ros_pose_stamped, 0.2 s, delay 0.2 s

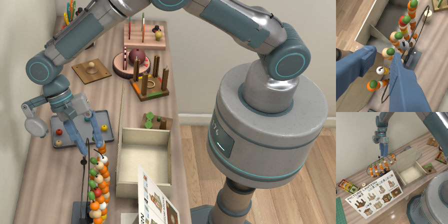R 596 12 322, -29 49 -82, 93 -7 -36, 29. Base. Camera 734 757 1218, -32 -64 -70, -93 35 10
pose: {position: {x: 0.5964, y: 0.0122, z: 0.3216}, orientation: {x: -0.729, y: -0.616, z: -0.051, w: 0.293}}
gripper: {position: 0.0291}
base: {forward: 0.0000, left: 0.0000, turn_left: 0.000}

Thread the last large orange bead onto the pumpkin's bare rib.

pose: {position: {x: 0.6062, y: -0.0693, z: 0.3343}, orientation: {x: -0.752, y: -0.581, z: -0.141, w: 0.278}}
base: {forward: 0.0001, left: 0.0001, turn_left: 0.000}
